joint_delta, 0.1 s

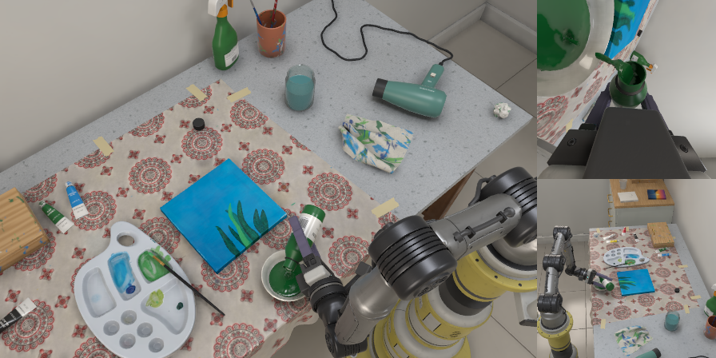R joints -34 49 20 107 103 -79 -117, 395 -9 90, 37 -91 -21, 44 -2 90, 45. Camera 402 408 937, 7 -53 -85, -99 -11 -1

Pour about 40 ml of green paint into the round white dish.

R499502500499500496500494
